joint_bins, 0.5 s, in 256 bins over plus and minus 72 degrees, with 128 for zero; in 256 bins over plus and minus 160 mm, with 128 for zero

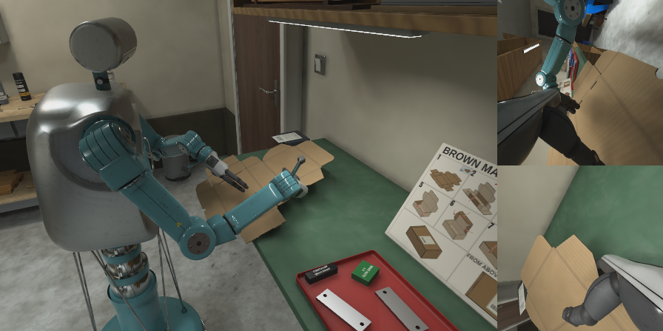R joints 33 13 -10 86 58 -67 87, 595 -93 934, 17 98 -5, 60 -15 -79, 50, tips 15 14 124, 21 79 125, 4 80 125. L joints 28 26 -55 127 13 -58 -21, 422 -1 898, 63 -5 -77, -15 97 -18, 96, tips 15 12 123, 21 -106 124, 5 -106 126. Torso joints 307. Base. Camera 143 -991 1496, 28 84 -46, 94 -34 -5

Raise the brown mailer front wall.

128 128 128 127 128 128 128 134 128 128 128 128 127 128 128 128 128 131 126 116 112 118 141 112 255 128 128 128 128 128 128 128 128 128 128 128 128 128
